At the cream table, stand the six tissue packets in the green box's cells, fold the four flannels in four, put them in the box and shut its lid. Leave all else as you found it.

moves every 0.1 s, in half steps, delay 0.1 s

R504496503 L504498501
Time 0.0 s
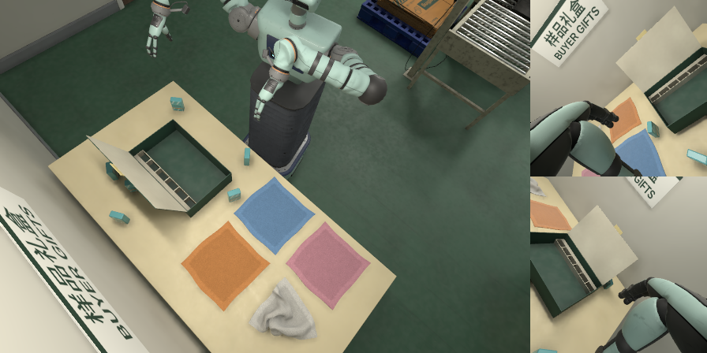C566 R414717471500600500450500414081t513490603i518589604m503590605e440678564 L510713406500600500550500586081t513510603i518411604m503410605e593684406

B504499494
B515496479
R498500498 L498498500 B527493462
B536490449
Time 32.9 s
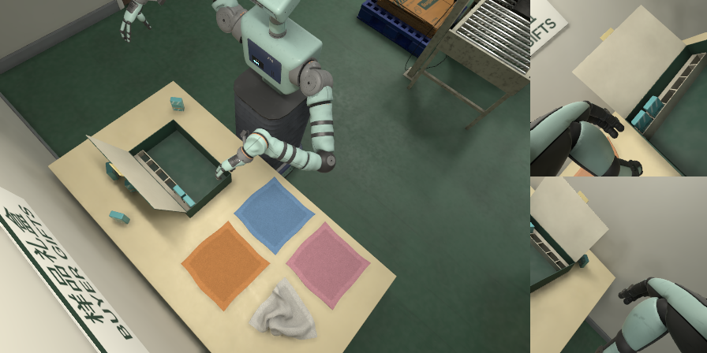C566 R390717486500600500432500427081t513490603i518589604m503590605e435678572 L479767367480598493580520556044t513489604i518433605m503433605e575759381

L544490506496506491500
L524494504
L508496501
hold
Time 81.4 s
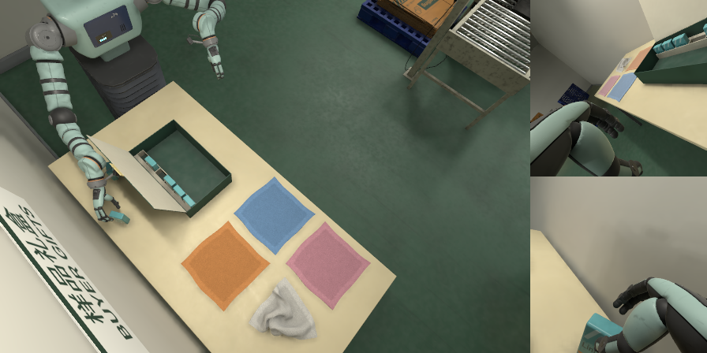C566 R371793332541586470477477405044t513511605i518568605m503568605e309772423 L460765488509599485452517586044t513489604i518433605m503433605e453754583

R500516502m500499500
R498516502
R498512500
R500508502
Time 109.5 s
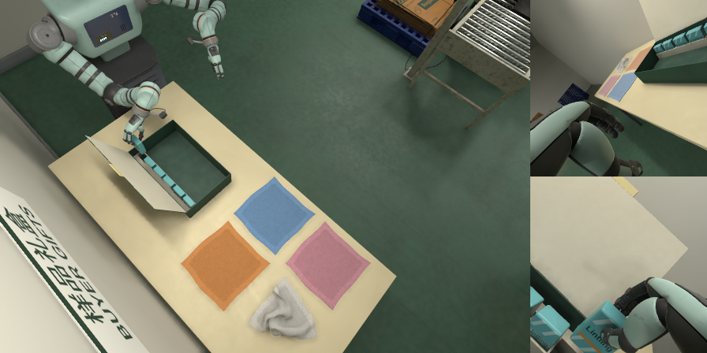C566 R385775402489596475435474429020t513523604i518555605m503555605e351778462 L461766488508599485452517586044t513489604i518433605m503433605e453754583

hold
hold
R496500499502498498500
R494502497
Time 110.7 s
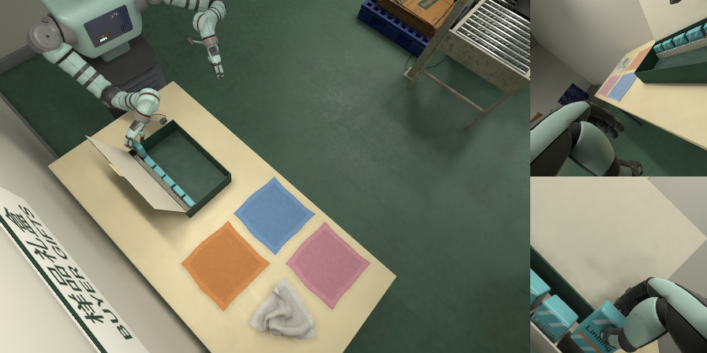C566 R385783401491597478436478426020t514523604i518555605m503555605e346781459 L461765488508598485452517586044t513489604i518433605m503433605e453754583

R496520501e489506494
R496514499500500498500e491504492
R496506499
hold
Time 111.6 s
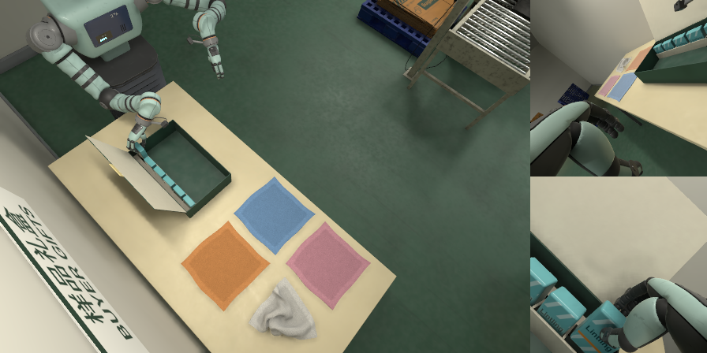C566 R385787401492597479436478426020t514523604i518555605m503555605e344783459 L461765488508599485452517586044t513489604i518433605m503433605e453754583

R496508501
R498508502
R498506500
R498506500e494500489
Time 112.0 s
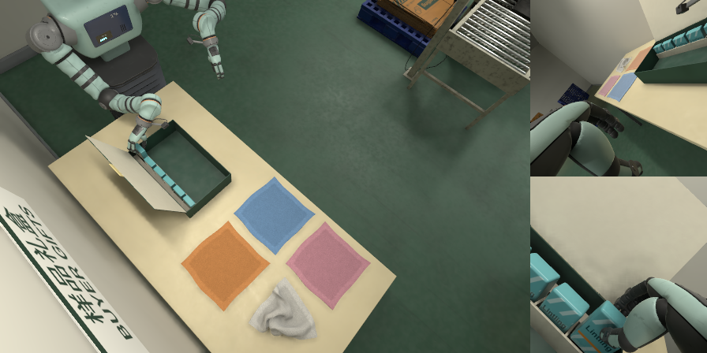C566 R385790401492597479436478426020t514523604i518555605m503555605e343784459 L460765488508599485452517586044t513489604i518433605m503433605e453754583

R498508500
R496508499
R496506501
R496506501
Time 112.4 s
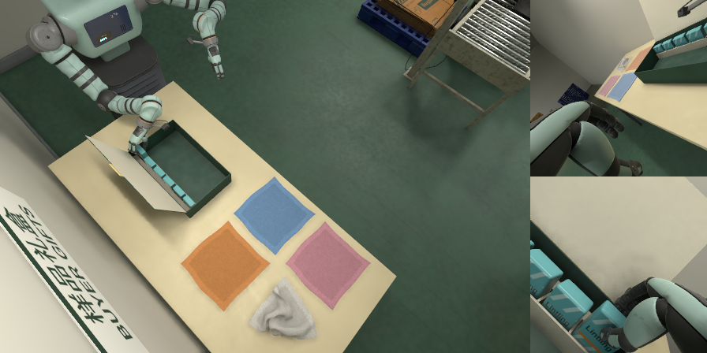C566 R385792401492597479436478426020t514523604i518555605m503555605e342784457 L461765488508599485452517586044t513489604i518433605m503433605e453754583

R498508500500498502500
R498508500
R498508502
R498508502498500500500
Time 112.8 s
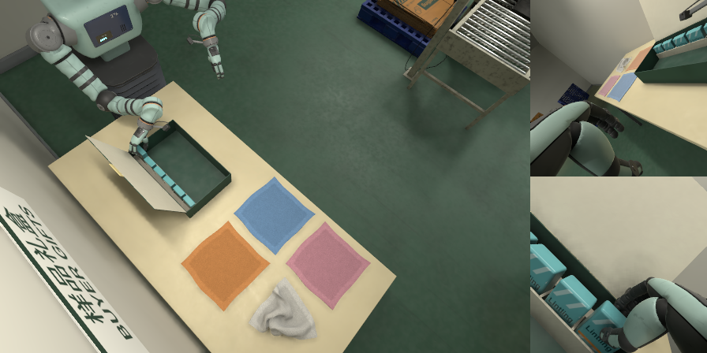C566 R385794401491597478437478426020t514523604i518555605m503555605e340785457 L461765488508599485452517586044t513489604i518433605m503433605e453754583

R498506500
R498506500t499507498
R498508502500500502500
R496506501
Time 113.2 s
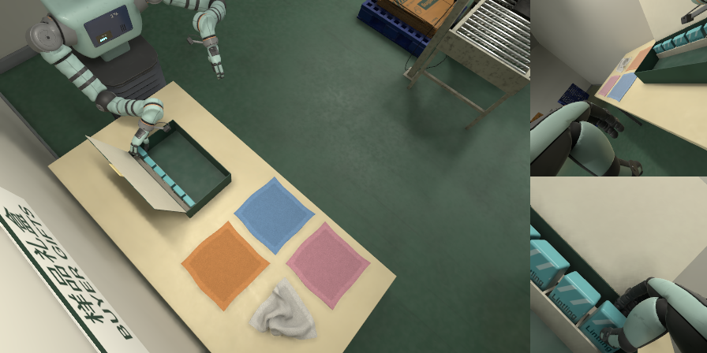C566 R385796401490597477437477426020t513523604i518555605m503555605e340785457 L460765488508599485452517586044t513489604i518433605m503433605e453754583

R498504500
R498500500498500500500
hold
hold
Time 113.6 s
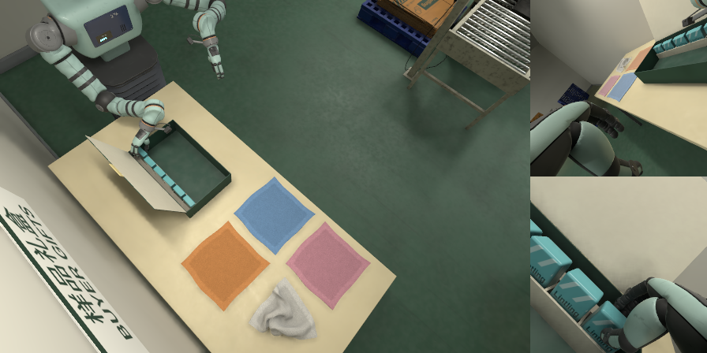C566 R385798401490597477437475426020t513523604i518555605m503555605e339786457 L461765488508599485452517586044t513489604i518433605m503433605e453754583

Rt500504499i500498499m500498499
Rt501500500i500500501m500499500
Rt500499500i500501500m500501500
Rt500499500i500502500m500502500
Rt500498500i500502500m500503500
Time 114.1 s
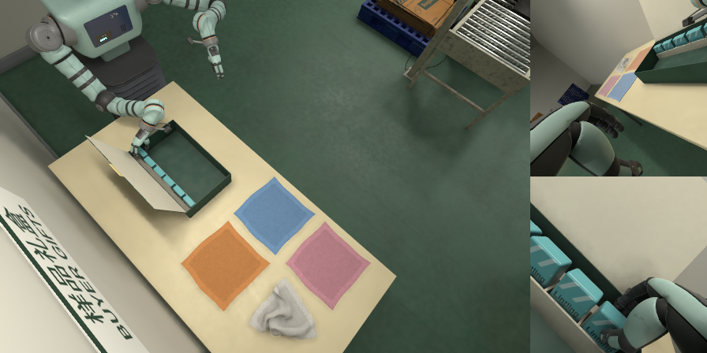C566 R385798401490597476437475426022t513521604i518556605m503555605e339786457 L461765488508599485452517586044t513489604i518433605m503433605e453754583

Ri500502500
hold
Rm500502500
Ri500501500
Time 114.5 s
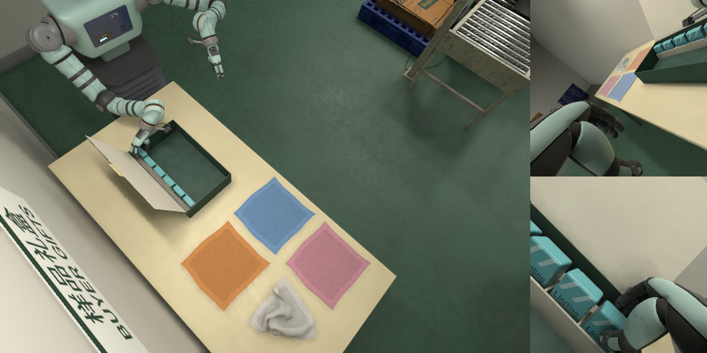C566 R385798401490597477437475426026t513519604i518558605m503558605e339786457 L461765488508599485452517586044t513489604i518433605m503433605e453754583

hold
Rt500499500i500501500m500501500
R498494502i500501500
R496486501t500498500i500502500m500502500
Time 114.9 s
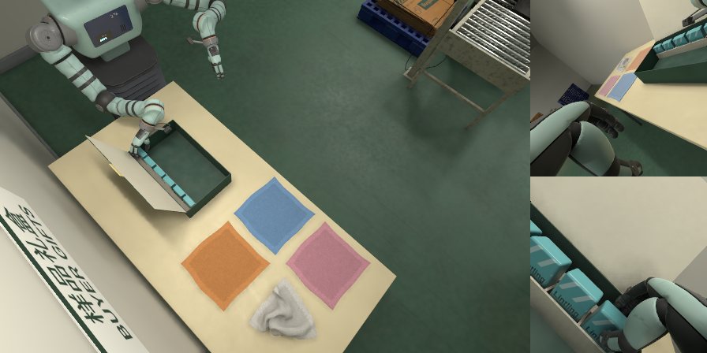C566 R385798401490597477437475426027t513519604i518559605m503559605e339786457 L461765488508599485452517586044t513489604i518433605m503433605e453754583

R496478499t500498500e505492493
R498472500t500497500i500503500m500503500
R498466500
R498464502502498500500t500497500i500503500m501503500
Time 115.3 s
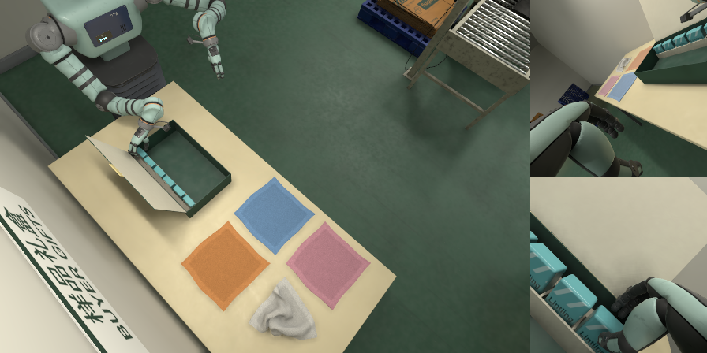C566 R385794401490597476437475426032t513517604i518561605m503562605e340785457 L461765488509598485452517586044t513489604i518433605m503433605e453754583

R499462504502496500500
R503462507502488498500t500497500i500503500m500502500
R504464509503478496500
R504466509505474497500t500498500i500502500m500502500
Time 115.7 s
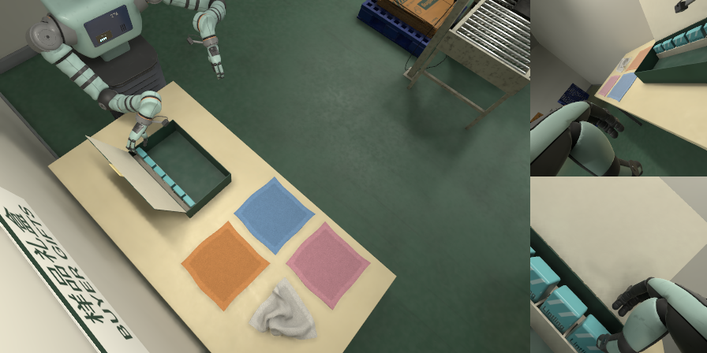C566 R386785402492597478442477421038t513514604i518565605m503565605e342783457 L461766488508599485452517586044t513489604i518433605m503433605e453754583

R506468511505472497500
R506470511504472499500t500499500i500501500
R502474511504472499500
R502480511504472499500
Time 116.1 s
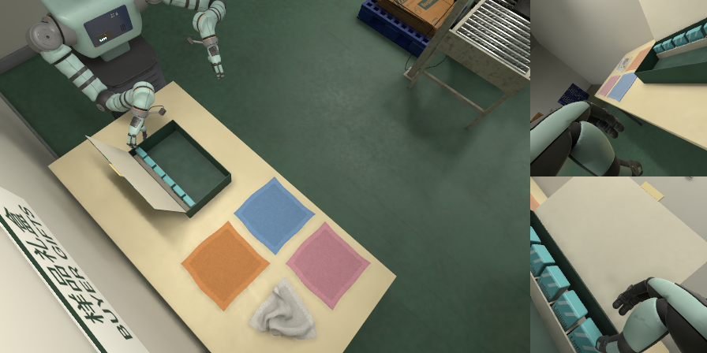C566 R388779404498598480458481411041t512513604i518566605m504566605e341784455 L460765488508599485452517586044t513489604i518433605m503433605e453754583

R499486508504470501500e487506491
R497490507504470503500e484508489
R497492507502472502500
R497490507502472502500t500499500
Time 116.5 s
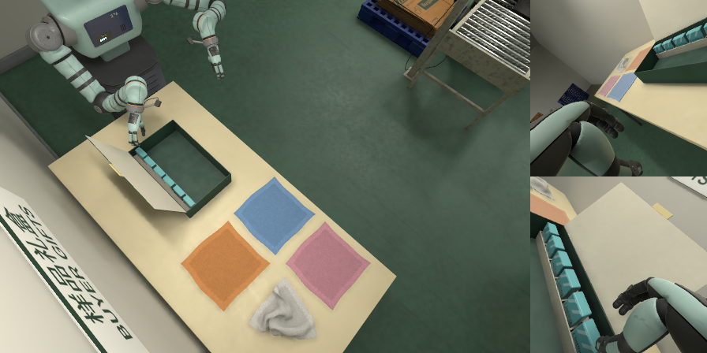C566 R388776406501598482479483404041t512512604i518566605m504566605e338785453 L460766488508599485452517586044t513489604i518433605m503433605e453754583

R496490509502472502500
R496490509502472500500
R497490507502470500500
R497490507502470502500i500501500m500501500
